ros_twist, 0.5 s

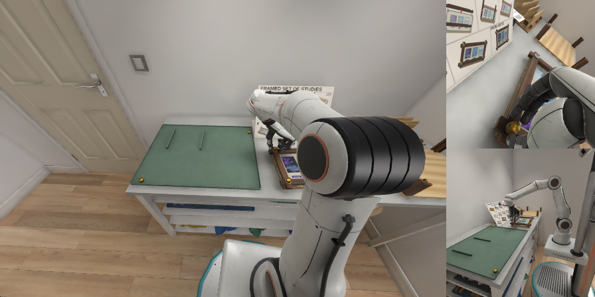R 601 -22 72, -1 0 -100, 18 -98 0, 26, tips 21 43 177, 34 90 178, 9 90 178, -14 57 94, -30 55 85. Base. Camera 22 168 609, 70 10 -71, 15 -99 0

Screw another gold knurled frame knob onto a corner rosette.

twist: {linear: {x: -0.042, y: 0.109, z: 0.060}, angular: {x: 0.00, y: -0.01, z: 0.47}}
gripper: {position: 0.032}
thumb: {thumb_x: 0.000, thumb_y: -0.006, thumb_z: 0.000}
index: {index_x: 0.000, index_y: 0.005, index_z: 0.000}
middle: {middle_x: 0.002, middle_y: 0.007, middle_z: 0.000}
ring: {ring_x: 0.000, ring_y: 0.000, ring_z: 0.000}
little: {little_x: 0.000, little_y: 0.000, little_z: 0.000}
cmd_vel: {linear: {x: 0.000, y: 0.000}, angular: {z: 0.000}}
